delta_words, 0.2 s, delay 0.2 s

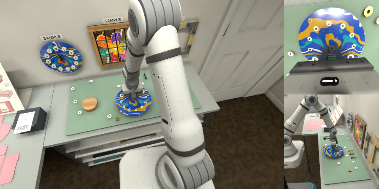R -52 692 485, 0 100 0, -98 0 -22, 19. Base. Head -7 53. Camera 748, 0 80 60, 100 0 0

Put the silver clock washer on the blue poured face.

R right 0 open 11 B500500500 E500500
